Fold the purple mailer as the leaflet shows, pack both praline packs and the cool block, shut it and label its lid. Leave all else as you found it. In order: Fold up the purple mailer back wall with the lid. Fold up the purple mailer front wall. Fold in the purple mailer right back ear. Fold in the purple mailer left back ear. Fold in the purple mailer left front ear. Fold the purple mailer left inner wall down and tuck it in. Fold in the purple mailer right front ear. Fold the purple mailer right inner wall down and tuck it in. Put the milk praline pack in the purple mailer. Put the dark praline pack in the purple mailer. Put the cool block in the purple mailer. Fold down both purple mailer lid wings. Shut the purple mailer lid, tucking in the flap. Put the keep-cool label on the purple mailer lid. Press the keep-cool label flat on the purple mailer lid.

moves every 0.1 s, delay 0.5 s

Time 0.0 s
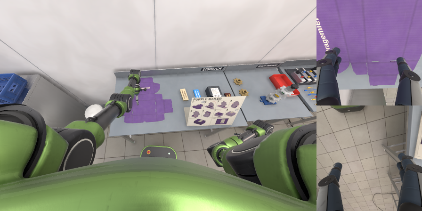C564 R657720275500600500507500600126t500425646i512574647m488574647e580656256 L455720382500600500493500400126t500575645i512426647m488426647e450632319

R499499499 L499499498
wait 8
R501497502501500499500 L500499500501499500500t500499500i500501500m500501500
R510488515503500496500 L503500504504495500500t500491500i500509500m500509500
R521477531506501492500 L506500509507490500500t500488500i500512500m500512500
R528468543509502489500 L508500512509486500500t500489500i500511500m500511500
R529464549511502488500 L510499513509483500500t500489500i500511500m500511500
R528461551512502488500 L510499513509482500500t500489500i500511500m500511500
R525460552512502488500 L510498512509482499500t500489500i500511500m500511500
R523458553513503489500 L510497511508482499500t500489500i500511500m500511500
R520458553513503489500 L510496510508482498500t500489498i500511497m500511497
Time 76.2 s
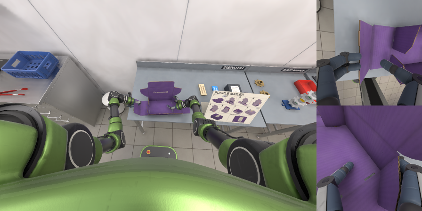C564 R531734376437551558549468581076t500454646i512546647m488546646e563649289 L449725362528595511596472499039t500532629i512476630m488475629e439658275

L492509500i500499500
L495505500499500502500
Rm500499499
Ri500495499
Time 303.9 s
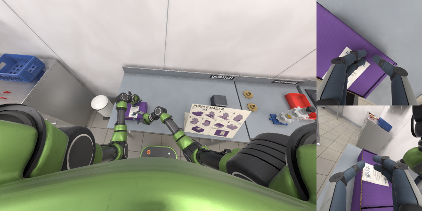C564 R453708328408528528507442582018t500482645i512516646m488517647e549659256 L452720364501598517587491548015t500516646i512485646m488484647e445660260

hold
L501503501500499500500
L502502504500498500500m500499500
L503502506500497500500
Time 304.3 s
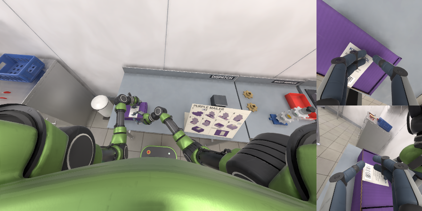C564 R453708328408528528507442581018t500482645i512516646m488517647e549659256 L452720360502598518590491543014t500516646i512485646m488485647e445660257

L502502508m500498501
L502502508500497500500
L502502509501497500500
L502502508501497500500
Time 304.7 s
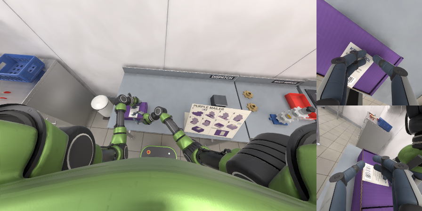C564 R453708328408528528507442581018t500482645i512516646m488517647e549659256 L452721360502598517590491543014t500516646i512485646m488486646e445660257

L502502507501497500500m500497502
L501502505
Lm500497503
hold
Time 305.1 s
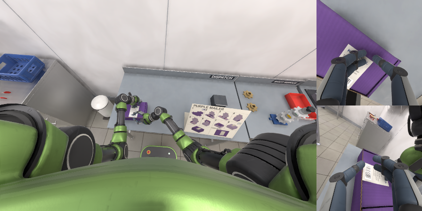C564 R453708328408528528507442581018t500482645i512516646m488517647e549659256 L452721363501599517588491546014t500516646i512485646m488486645e445660259

Lm500496503
hold
hold
R501501501505495496500t500505500i500496500m500495500 L500497501
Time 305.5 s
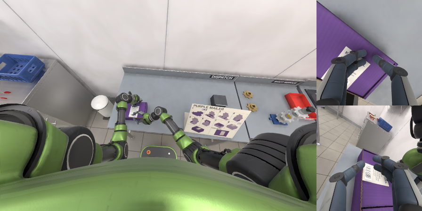C564 R453708328408528528507442581018t500482645i512516646m488517647e549659257 L453721365501599517587491549014t500516646i512485646m488486645e445660261

R502501502509490492500 L500491501m500495503
R503501504513487488500t500505500i500495500m500495500 L497486502
R503501503514486486500t500505500i500495500m500495500 L495483502m500498500
R503502502515486486500t500505500i500495500m500495500 L493483502m500502498
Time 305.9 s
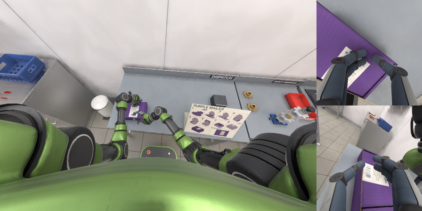C564 R453708328408528528507442581018t500482645i512516646m488517647e549659257 L453721365501599517587491549014t500516646i512485646m488486646e445660261

R503501502515485486500t500505500i500495500m500495500 L492484502m500503498
R503501503516485486500t500505500i500495500m500494500 L494489502
R503502503515485486500t500504500i500495500m500495500 L497493501
R503502503515486486500t500503499i500498499m500497499
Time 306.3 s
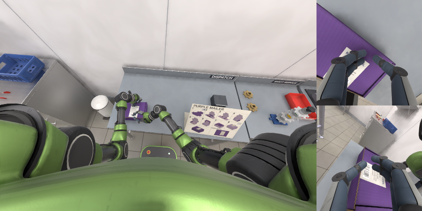C564 R453708329408534522494435576009t500487645i512512646m488513647e548659258 L452718365501598517587491549016t500516646i512485646m488482649e445660261

R502502503515486486500t500507497i500495498m500495498
R503502503515486486500t500509496i500493497m500493497
R503501503516486486500
R503501502516485486500t500501500i500499500m500498500
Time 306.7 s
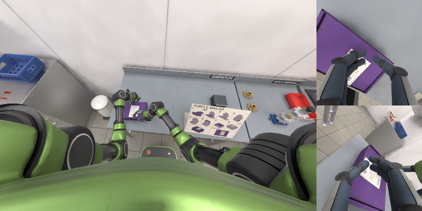C564 R454709330412545513471426561000t500493646i512507647m488507647e545658261 L450714366501598518587491549015t500516646i512485646m488484647e445660262

R503502503515486486500
R502508504513487488500
R503514506511489489500m500498499
R503519507510490491500
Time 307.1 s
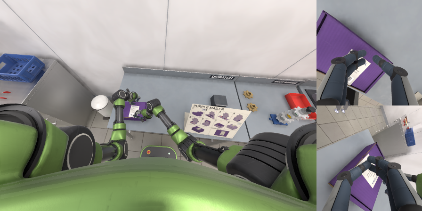C564 R455711331418557508451423542000t500496644i512504646m488504646e543657263 L450714366501598518587491549015t500516646i512485646m488485647e445660262

R504520507509491492500
R503515505507494494500
hold
hold
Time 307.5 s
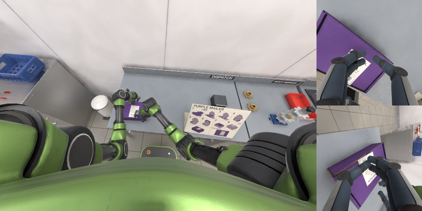C564 R456712332426567506435427521000t500495645i512504646m488504647e540657265 L450714366501598518587491549015t500516646i512485646m488485647e445660262

hold
hold
hold
hold
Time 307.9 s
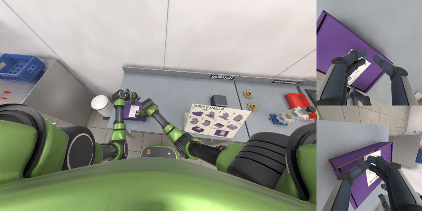C564 R457719334432573506427432508000t500495645i512504646m488504647e538656267 L450714366501598518587491549015t500516646i512485646m488485647e445660262

R502499498
hold
hold
hold
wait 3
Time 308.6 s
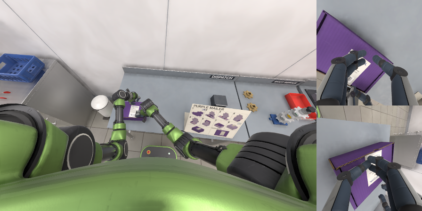C564 R457719335432573506427432507000t500495645i512504646m488504647e537656267 L450714366501598518587491549015t500516646i512485646m488485647e445660262

hold
hold
hold
hold
hold
hold
hold
hold
hold
hold
hold
hold
R501499499
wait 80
R501501499
R501504499
R501506499
R500506499
R500506499
R500505499
R499503499
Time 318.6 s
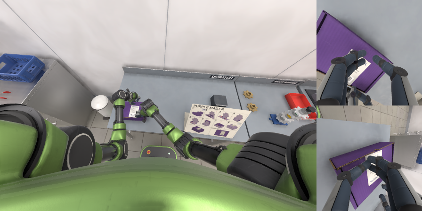C564 R457719334432573506427432507000t500495645i512504646m488504647e538656266 L450714366501598518587491549015t500516646i512485646m488485647e445660262

R497501500
R496500499
R496500499
R496500499
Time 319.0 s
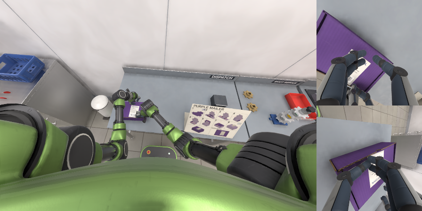C564 R457721334432573506427432507000t500495645i512504646m488504647e537656267 L450714366501598518587491549015t500516646i512485646m488485647e445660262

R496500499
hold
R499499499
R500497500
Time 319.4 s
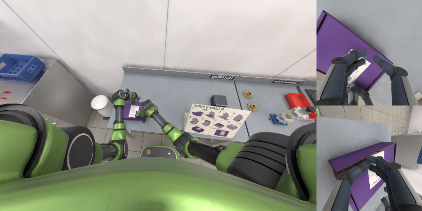C564 R456722335432573506427432507000t500495645i512504646m488504647e537655267 L450714366501598518587491549015t500516646i512485646m488485647e445660262

R500496500
R500495500
R500495499
R501494499
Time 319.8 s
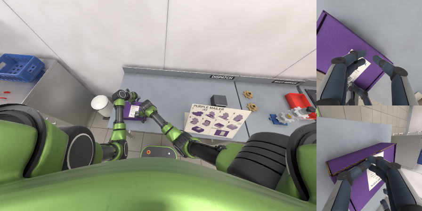C564 R455722334432574506427432507000t500495645i512504646m488504647e536655268 L450714366501598518587491549015t500516646i512485646m488485647e445660262

R501494499
R501493500
R500493500
R500494500
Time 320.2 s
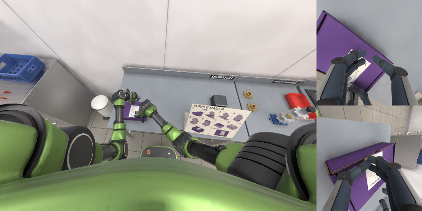C564 R455721335432573506427432507000t500495645i512504646m488504647e536655268 L450714366501598518587491549015t500516646i512485646m488485647e445660262

hold
hold
hold
hold
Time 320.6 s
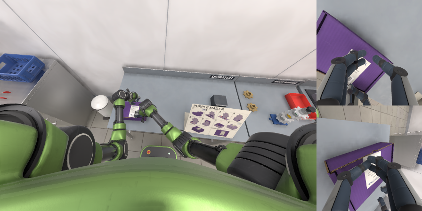C564 R455719335433574506427432507000t500495645i512504646m488504647e536655268 L450714366501598518587491549015t500516646i512485646m488485647e445660262

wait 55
R505504498
R509507497
R510510497
R507509498
R504508498
R501506499
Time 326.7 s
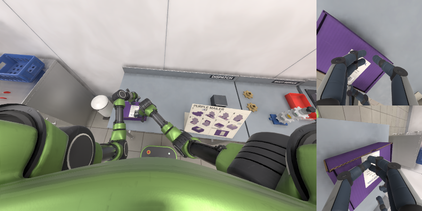C564 R455718335432573506427432507000t500495645i512504646m488504647e536655268 L450714366501598518587491549015t500516646i512485646m488485647e445660262

R499504499
R497502499
R496501499t500503499i500498499m500497499
R496500499t500505498i500495498m500495498
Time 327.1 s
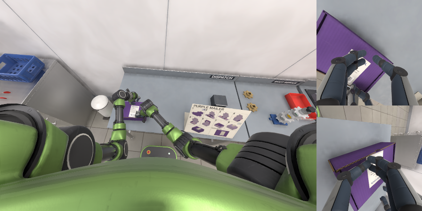C564 R457721335432573506427432507000t500495645i512504646m488504647e537656267 L450714366501598518587491549015t500516646i512485646m488485647e445660262

R495500499t500506498
R495500499t500506497i500494498m500494497
Rt500501499i500498499m500498499
hold
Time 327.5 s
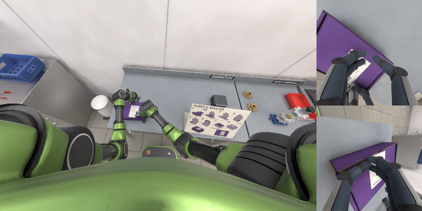C564 R457723335432573506427432507000t500496645i512505646m488504647e537655267 L450714366501598518587491549015t500516646i512485646m488485647e445660262

hold
Rt500503499i500497499m500497499
Rt500506498i500495498m500495498
Rm500494498
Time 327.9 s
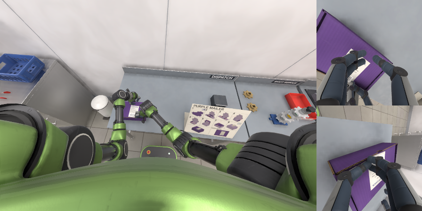C564 R455723334432574506427432507000t500497645i512504646m488504647e536655268 L450714366501598518587491549015t500516646i512485646m488485647e445660262

R500499499t500507497i500494498m500494497
R500498499t500501500i500498500m500498499
R500497499
R500496500i500499499m500499499
R500496500
R500495500m500498499
R500495500i500498499
R500494500
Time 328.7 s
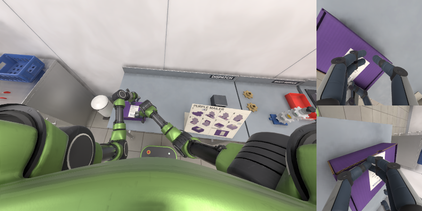C564 R455723334433574506427432507000t500496645i512504646m488503646e535655268 L450714366501598518587491549015t500516646i512485646m488485647e445660262

R500494500
R500493500
hold
R501496499
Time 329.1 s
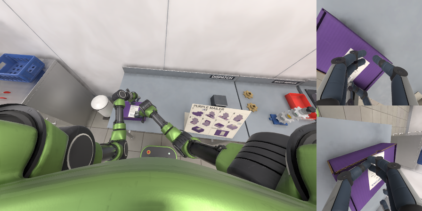C564 R455722335433574506427432507000t500495645i512504646m488504646e536655268 L450714366501598518587491549015t500516646i512485646m488485647e445660262

hold
hold
hold
hold
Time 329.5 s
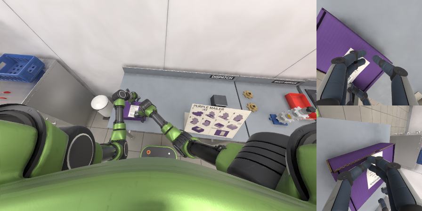C564 R454720335432574506427432507000t500495645i512504646m488504646e535655268 L450714366501598518587491549015t500516646i512485646m488485647e445660262

hold
hold
hold
hold
hold
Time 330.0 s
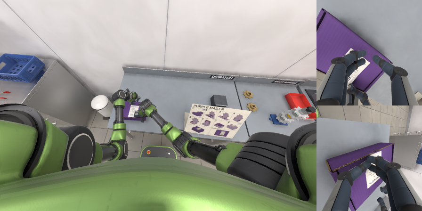C564 R454720335432573506427432507000t500495645i512504646m488504646e536655268 L450714366501598518587491549015t500516646i512485646m488485647e445660262

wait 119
R501501499
R501503499
R501504498t500502499
R501504498
R501504498i500499500m500499500
R501504499
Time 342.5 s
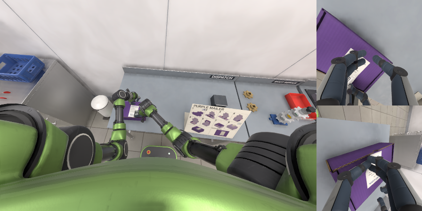C564 R454720335432573506427432507000t500496645i512504646m488504646e536655268 L450714366501598518587491549015t500516646i512485646m488485647e445660262

R501503499t500501500
Rm500498499
hold
hold
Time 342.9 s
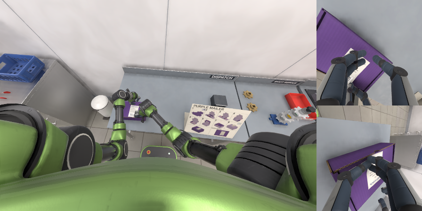C564 R454721335432573506427432507000t500496645i512504646m488504646e535655268 L450714366501598518587491549015t500516646i512485646m488485647e445660262

hold
hold
hold
hold
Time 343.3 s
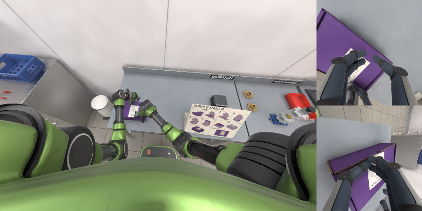C564 R455722335432573506427432507000t500496645i512505647m488504647e535655268 L450714366501598518587491549015t500516646i512485646m488485647e445660262

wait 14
R502498499 L490501493500501500500
R503498499 L480503487500502500500
R504498499t500499500i500501500m500501500 L471505482
R502498499t500497500i500502500m500502500 L469506480500503500500
R501497499500500501500t500490500i500508500m500509500 L468506480
R499496499500500503500t500496500i500503500m500503500 L468506480500503501500
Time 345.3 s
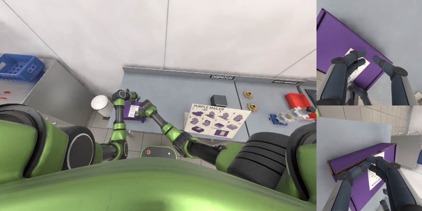C564 R455722335432573506427432507000t500496645i512505647m488504647e535655268 L450714366501598518587491549015t500516646i512485646m488485647e445660262

R499495499500500504500t500491500i500509500m500509500 L468505480500503501500
R498495499501500504500t500497500i500504500m500504500 L470506481
R498495499501501504500t500492500i500508500m500508500 L479509486
R498495499t500497500i500504500m500504500 L489513491
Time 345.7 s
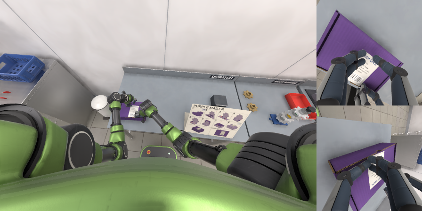C564 R455722335432573506427432507000t500494645i512506647m488505647e536655268 L441716361501598518588490546014t500516646i512485646m488485647e444660259

R498495499500500504500t500493500i500507500m500507500 L496514496
R499495500500500504500t500496500i500504500m500504500 L500513498500501500500
R499495500500500504500t500494500i500506500m500506500
R498495500501500504500t500496500 L501505499
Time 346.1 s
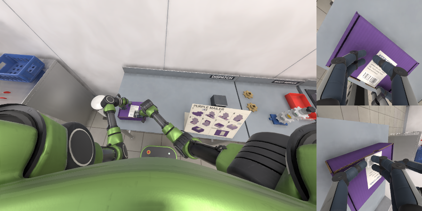C564 R455720335430571507429429507010t500486645i512513647m488513647e537655267 L430718355502598518589491544014t500516646i512485646m488485647e444660257

hold
hold
Lm500498502
R501499499
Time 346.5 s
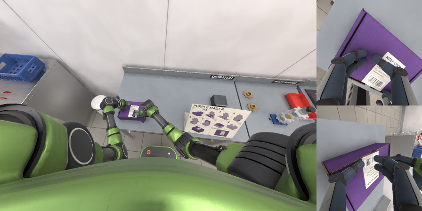C564 R454719335427568507432427507023t500480646i512519647m488519647e537656267 L428722354502598518590491543014t500516646i512485646m488485646e444660257

Lm500497503
hold
R500500499
R500502499 Lm500497503
R499503500 Lm500496503
